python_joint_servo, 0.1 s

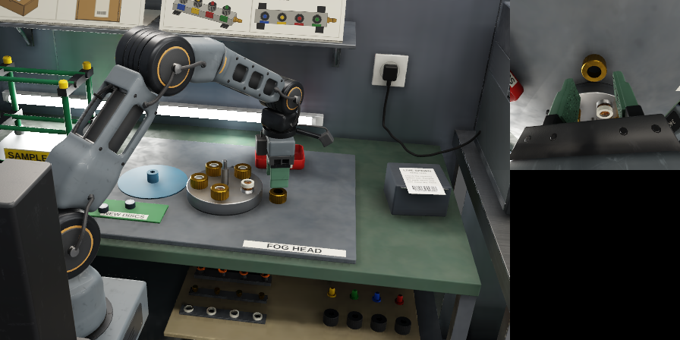R joints 35 37 83 0 60 -140, 490 -307 74, 1 0 -100, -97 -24 0, 47. Torso joints 454. Base. Camera -670 -404 698, 88 11 -47, 14 -99 3
arm.servo_j([0.619, 0.642, 1.447, 0.000, 1.045, -2.436])
arm.gripper.move(0.047)
torso.move(0.454)
base.move(0.000, 0.000, 0.000)

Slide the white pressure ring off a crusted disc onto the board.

arm.servo_j([0.586, 0.556, 1.548, -0.001, 1.030, -2.358])
arm.gripper.move(0.036)
